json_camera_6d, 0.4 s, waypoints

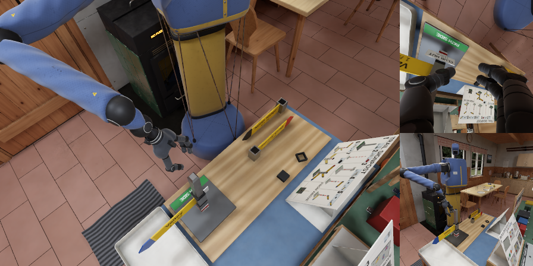R -68 101 1005, 47 47 75, 31 -88 36, 48, tips 0 -36 176, 15 35 178, -15 35 178. Base. Camera 1922, -10 -52 -85
{"arm": {"position": [-0.068, 0.101, 1.005], "rotation": [-0.826, -0.064, 0.560, 0.312, -0.879, 0.360], "gripper": 0.048, "thumb": [0.000, -0.036, 0.176], "index": [0.015, 0.035, 0.178], "middle": [-0.015, 0.035, 0.178]}, "base": [0.000, 0.000, 0.000]}

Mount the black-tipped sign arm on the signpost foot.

{"arm": {"position": [-0.021, 0.036, 1.063], "rotation": [-0.691, -0.361, 0.626, 0.618, -0.744, 0.253], "gripper": 0.043, "thumb": [0.000, -0.033, 0.176], "index": [0.015, 0.032, 0.178], "middle": [-0.015, 0.032, 0.178]}, "base": [0.000, 0.000, 0.000]}
